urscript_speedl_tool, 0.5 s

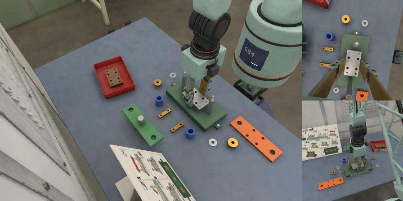R 137 728 541, 0 100 -1, 81 1 58, 57. Base. Camera 790, -5 81 59, 100 6 0

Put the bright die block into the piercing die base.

speedl(in_tool([-0.001, 0.000, 0.011, 0.00, 0.00, 0.00]), a=5)
rq_move(191)
set_base([0.000, 0.000, 0.000])
